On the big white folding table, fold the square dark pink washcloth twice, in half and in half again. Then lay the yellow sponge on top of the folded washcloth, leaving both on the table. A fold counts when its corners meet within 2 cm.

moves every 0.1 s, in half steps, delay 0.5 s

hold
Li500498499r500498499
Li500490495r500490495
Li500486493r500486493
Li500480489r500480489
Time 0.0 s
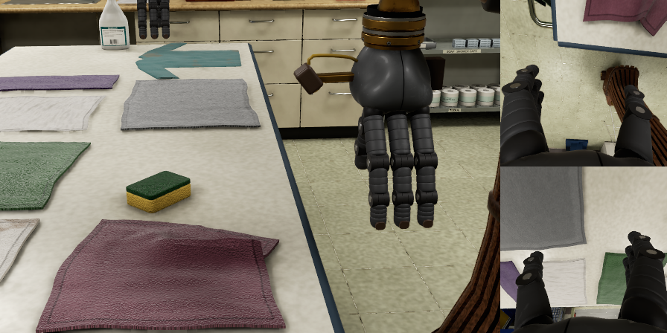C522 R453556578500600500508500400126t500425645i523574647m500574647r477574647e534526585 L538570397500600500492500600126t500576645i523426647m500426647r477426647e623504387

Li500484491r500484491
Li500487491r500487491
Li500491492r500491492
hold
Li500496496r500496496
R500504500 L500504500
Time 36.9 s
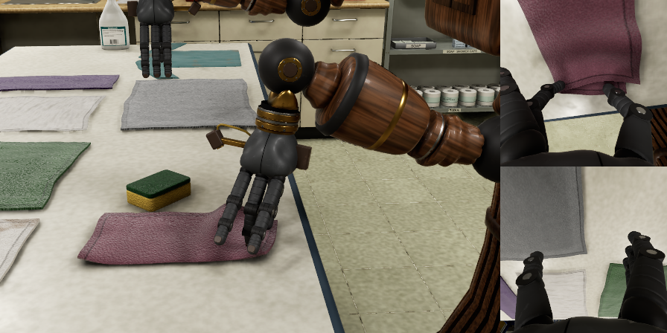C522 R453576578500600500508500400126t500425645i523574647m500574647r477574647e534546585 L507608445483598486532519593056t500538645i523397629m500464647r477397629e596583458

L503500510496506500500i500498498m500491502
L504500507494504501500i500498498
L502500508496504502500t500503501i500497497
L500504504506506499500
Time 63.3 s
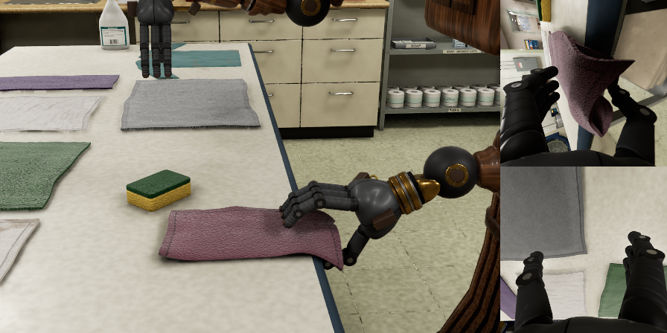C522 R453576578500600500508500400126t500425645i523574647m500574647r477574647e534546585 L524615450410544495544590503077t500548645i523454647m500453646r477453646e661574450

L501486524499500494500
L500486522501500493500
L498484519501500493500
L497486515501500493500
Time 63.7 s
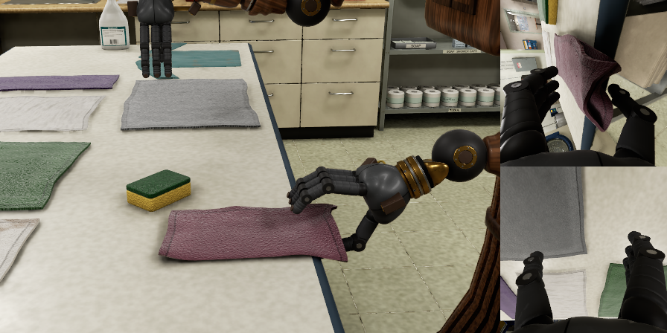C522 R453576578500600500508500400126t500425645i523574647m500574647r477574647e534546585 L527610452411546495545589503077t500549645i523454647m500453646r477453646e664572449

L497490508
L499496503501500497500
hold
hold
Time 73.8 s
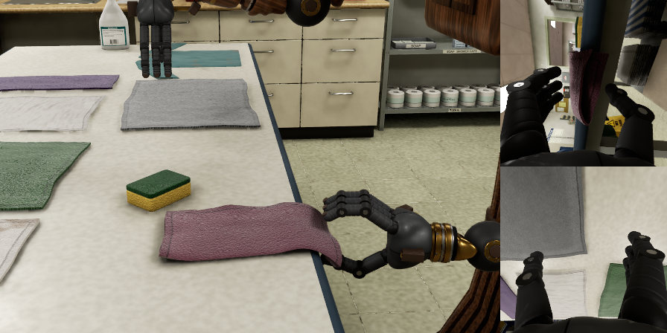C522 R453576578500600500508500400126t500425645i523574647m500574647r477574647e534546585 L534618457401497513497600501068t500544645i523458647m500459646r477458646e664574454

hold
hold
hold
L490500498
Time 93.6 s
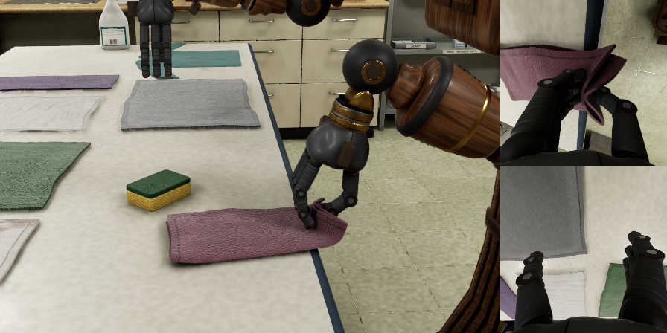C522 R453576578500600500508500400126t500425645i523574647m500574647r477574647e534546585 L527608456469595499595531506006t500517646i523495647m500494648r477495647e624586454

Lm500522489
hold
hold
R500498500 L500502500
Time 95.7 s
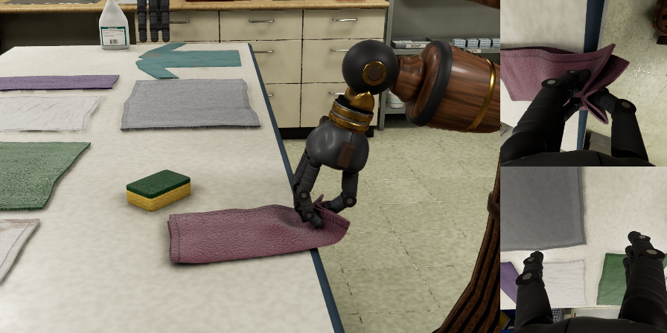C522 R453558578500600500508500400126t500425645i523574647m500574647r477574647e534527585 L527608456469595499595531506003t500514645i523501645m500494648r477506643e629568459

hold
L497486499498500505500
L492472497499500512500
L487456497499500516500
L480444497498500519500
L470440495498498510500
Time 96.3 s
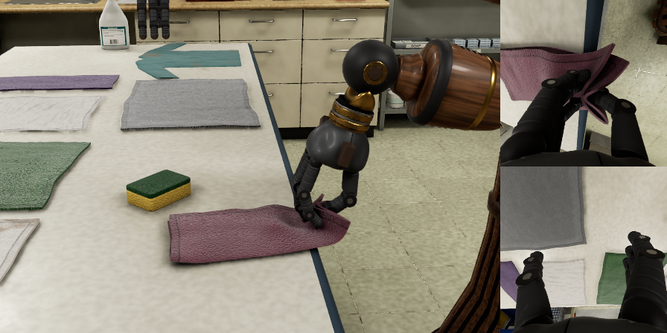C522 R453556578500600500508500400126t500425645i523574647m500574647r477574647e534526585 L527608456469595499595531506003t500514645i523501645m500494648r477506643e630566459

L461440493501496497500t500470482
L451442492501494488500
L445450490502492481500
R500500500 L439460491503492476500
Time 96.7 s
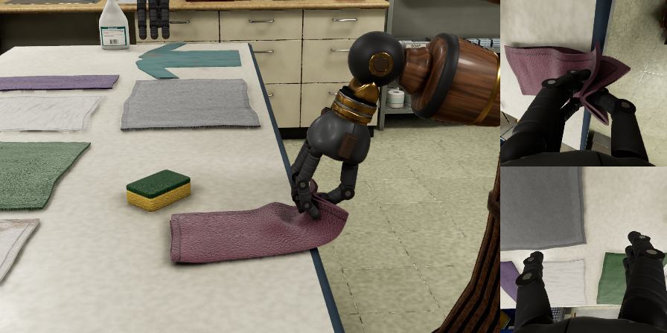C522 R453556578500600500508500400126t500425645i523574647m500574647r477574647e534526585 L525603456462592498592538505003t500513645i523502645m500493648r477506643e631566457

L434468489502492474500
L431480488502494474500
L429490489503494476500
L431502488503494476500
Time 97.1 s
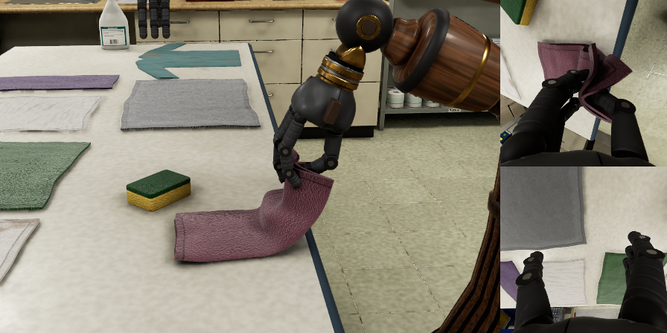C522 R453556578500600500508500400126t500425645i523574647m500574647r477574647e534526585 L517590454461592497592539508003t500513645i523502645m500493648r477506643e620566455

L434512489503496476500
L441520490504498478500
L446524492503500480500r500507496
L458520492503500485500
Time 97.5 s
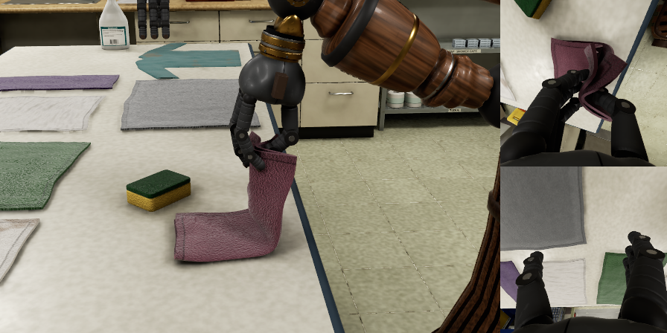C522 R453556578500600500508500400126t500425645i523574647m500574647r477574647e534526585 L503583452479598497597521514003t500513645i523502645m500493648r477506642e593562457

L470514495502500490500
L487508497500500496500
hold
hold
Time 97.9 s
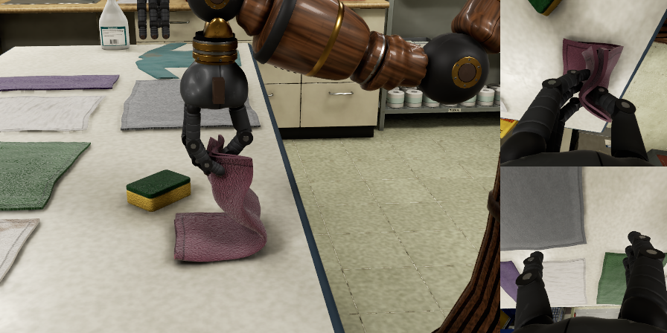C522 R453556578500600500508500400126t500425645i523574647m500574647r477574647e534526585 L489586450498600500599502517003t500513645i523502645m500493648r477507642e572552458

hold
hold
hold
hold
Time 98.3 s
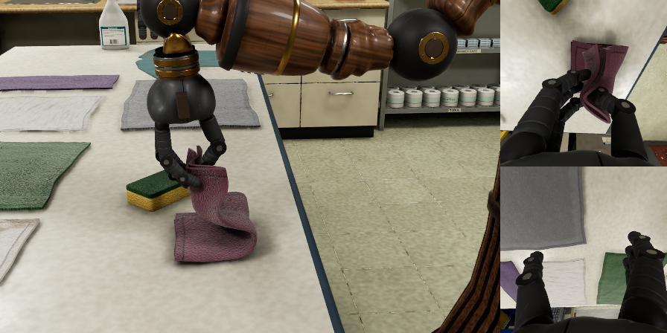C522 R453557578500600500508500400126t500425645i523574647m500574647r477574647e534526585 L482589448507600502598493517003t500513645i523502645m500493648r477507642e562545459

hold
L504514500500502496500
L509530500501502493500
L512540501502504490500
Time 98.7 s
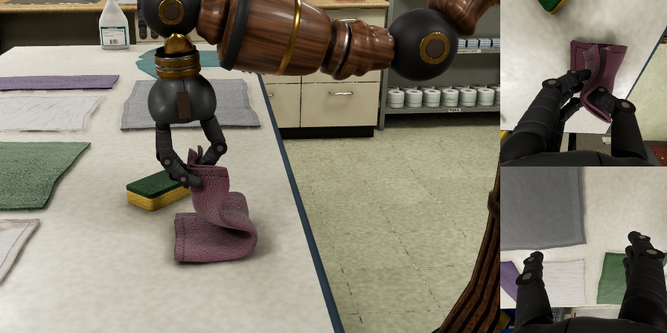C522 R453556578500600500508500400126t500425645i523574647m500574647r477574647e534526585 L482589449506600502598493517003t500513645i523502645m500493648r477507642e562545459

L513544500502504490500
L512540501502502490500
L512532501503502492500
L507516501
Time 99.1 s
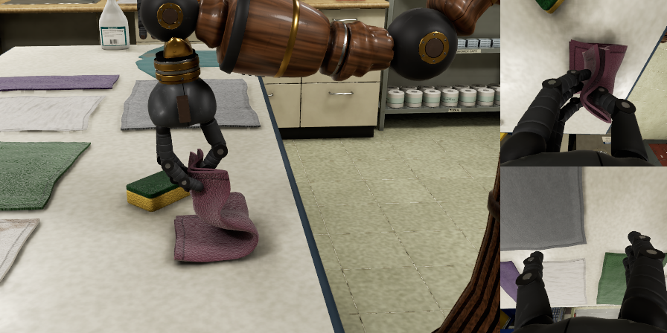C522 R453556578500600500508500400126t500425645i523574647m500574647r477574647e534526585 L483592448509600502598491516003t500513645i523502645m500493648r477507642e562545459

hold
hold
hold
hold
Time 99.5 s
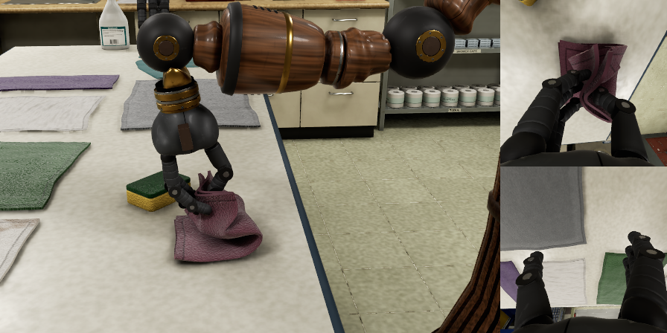C522 R453556578500600500508500400126t500425645i523574647m500574647r477574647e534526585 L485601449516599503598484514003t500513645i523502645m500493648r477507642e561545459

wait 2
L507488501498500505500
L516472501497500513500
L526458502497500520500
L533446503497500524500
L539444505496500527500
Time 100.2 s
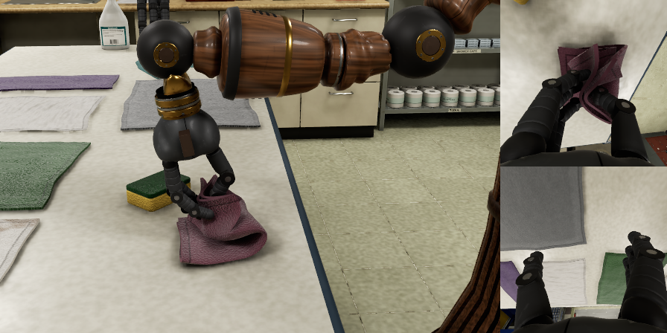C522 R453556578500600500508500400126t500425645i523574647m500574647r477574647e534526585 L486602449517599503598483513003t500513645i523502645m500493648r477507642e561545459

L543446505497500529500
L550458510497500529500
L558472513497500529500
L563486513496500527500
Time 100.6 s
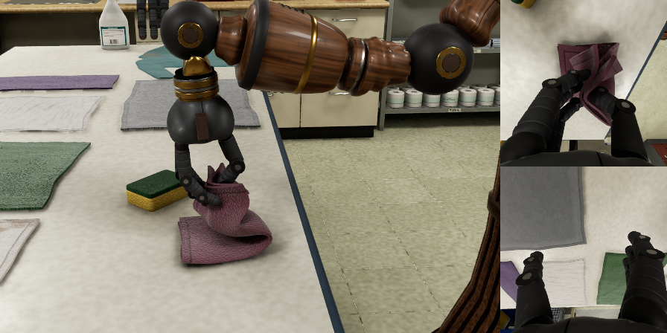C522 R453556578500600500508500400126t500425645i523574647m500574647r477574647e534526585 L489595449505600501599495513003t500513645i523502645m500493648r477507642e568550459

L563494513498500526500
L558506513497500524500
L550518510496500522500
L539520509498500519500
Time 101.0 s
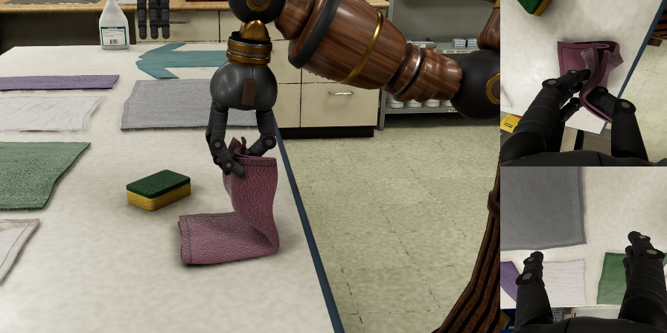C522 R453556578500600500508500400126t500425645i523574647m500574647r477574647e534526585 L499585451483599498598517513003t500513644i523502645m500493648r477507642e585559457

L528516506498500514500
L515510503
hold
hold
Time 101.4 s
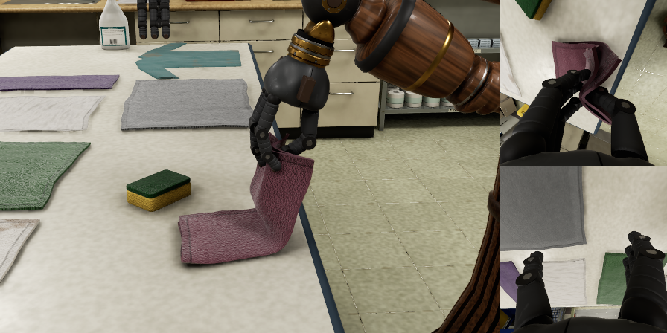C522 R453556578500600500508500400126t500425645i523574647m500574647r477574647e534526585 L512585453464593495592536513003t500513644i523502645m500492649r477506642e608565456

hold
hold
L502498499
hold
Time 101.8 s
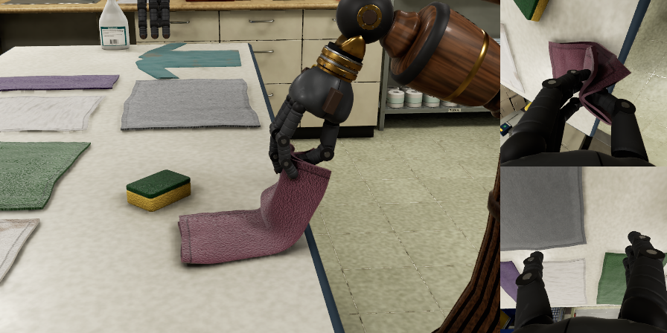C522 R453556578500600500508500400126t500425645i523574647m500574647r477574647e534526585 L517588454456590494589544512003t500513644i523502645m500492649r477506643e622566457

L490500498500498496500
L475502495502496490500
L460504492504496482500
L452506489505496475500
L446510487503496471500
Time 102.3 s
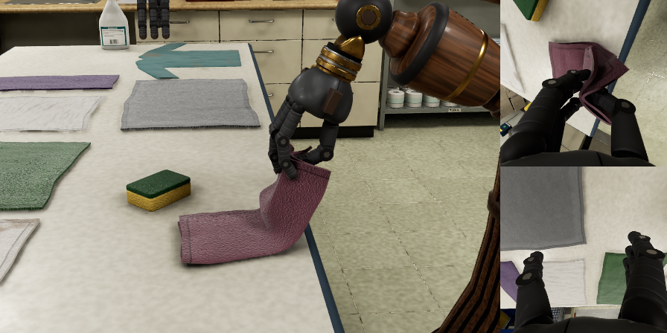C522 R453556578500600500508500400126t500425645i523574647m500574647r477574647e534526585 L517588454457590494589544512003t500513644i523502645m500492649r477506643e622566457

L449512488503498471500
L450514490506500472500
L452516489506500472500
L456520489504500473500
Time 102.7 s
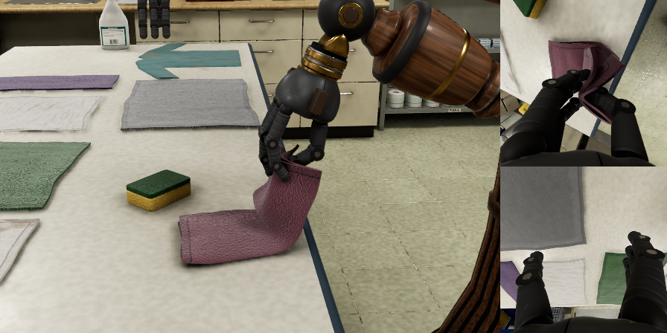C522 R453556578500600500508500400126t500425645i523574647m500574647r477574647e534526585 L512588453464593495592537515003t500513644i523502645m500492649r477506643e613566457

L459524490503500476500
L467522492503500480500
L475516495502500486500
L488508499501500493500
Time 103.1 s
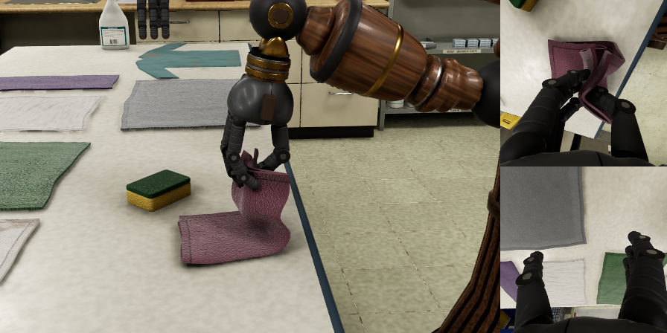C522 R453556578500600500508500400126t500425645i523574647m500574647r477574647e534526585 L501591451485599498597515517002t500513644i523502645m500493648r477507642e591562458

hold
hold
hold
hold
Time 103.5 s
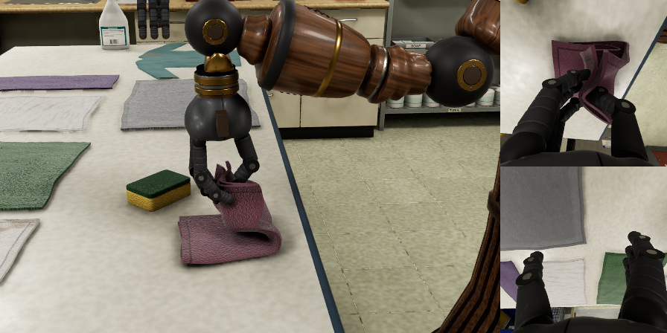C522 R453556578500600500508500400126t500425645i523574647m500574647r477574647e534526585 L492596449503600501598496517002t500513644i523502645m500493648r477507642e574554458

L494504497500500496500
L487508496502500490500
L482510496503500487500
L480512497503500487500
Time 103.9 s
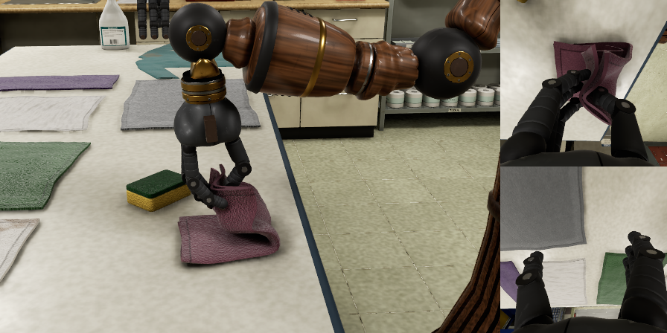C522 R453556578500600500508500400126t500425645i523574647m500574647r477574647e534526585 L491597449507600502598493517002t500513644i523502645m500493648r477507642e571552458

L482516496503500487500
L485518497503500487500
L489516497502500490500
L493514499501500493500
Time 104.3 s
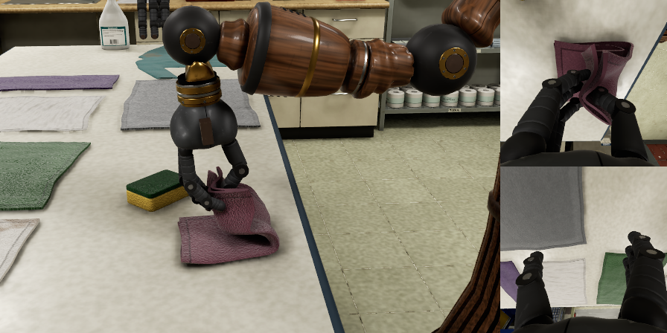C522 R453556578500600500508500400126t500425645i523574647m500574647r477574647e534526585 L489598448510599502598490517002t500513644i523502645m500493648r477507642e568550458

L497510499
hold
hold
hold
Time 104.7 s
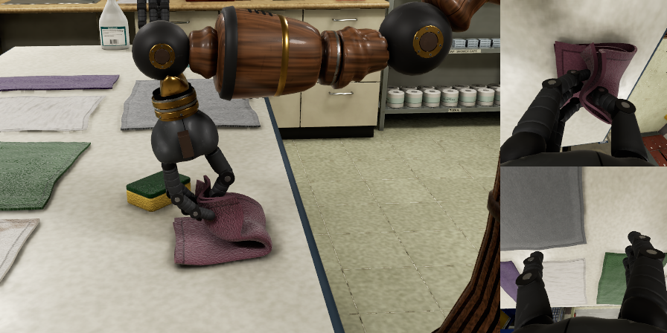C522 R453556578500600500508500400126t500425645i523574647m500574647r477574647e534526585 L486602447520598504596479517002t500513644i523502645m500493648r477507642e559542458

hold
hold
L500498500499500503500t500474485i500509494m500519490r500503498
L498498501499500507500t500491494i500493500m500503496r500487503
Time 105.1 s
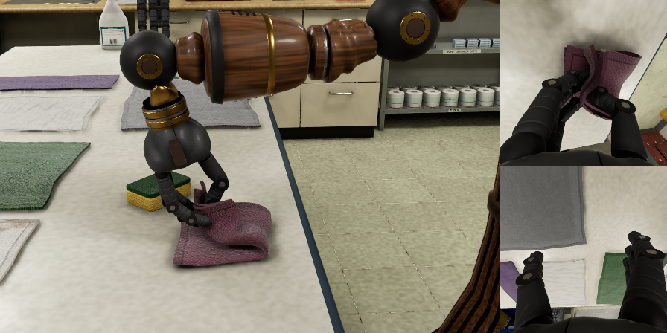C522 R453556578500600500508500400126t500425645i523574647m500574647r477574647e534526585 L485604447523597505596476517002t500513644i523502645m500493648r477507642e555539458

L496500502498500510500t500511500i500476502m500485498r500475504
L494500501498500510500t500519501i500472501m500483498r500470504
L493502499498500510500t500523502i500474500m500479498r500474503
L493502499498500510500t500516501i500484500m500485500r500481501
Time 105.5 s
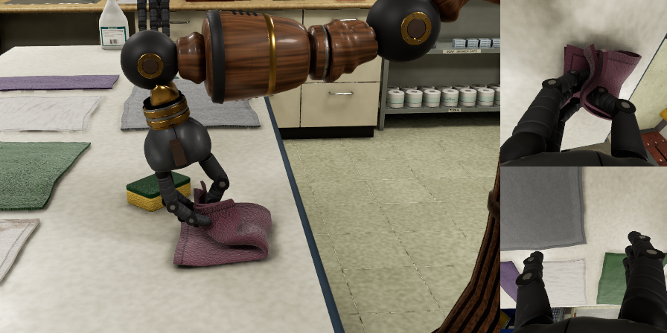C522 R453556578500600500508500400126t500425645i523574647m500574647r477574647e534526585 L484604447522597504596477517003t500513644i523502645m500493648r477507642e556539458

L495504498498500510500t500507500m500492500
L495504498498500510500t500502500i500498500r500495500
L495502498498500510500
L493500499498500510500
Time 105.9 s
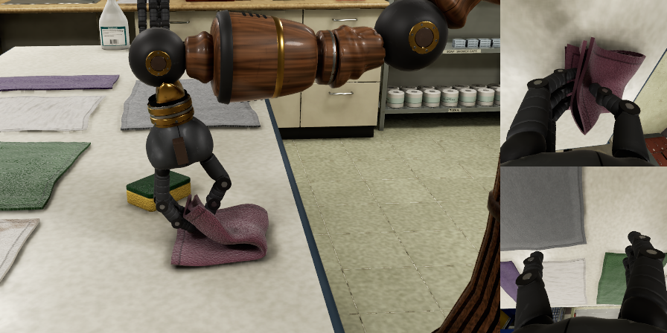C522 R453556578500600500508500400126t500425645i523574647m500574647r477574647e534526585 L483604447516599503597483517023t500521644i523481646m500480646r477484646e558542459

L493502499498500510500
L493502499498500510500
L495502498
L496500500
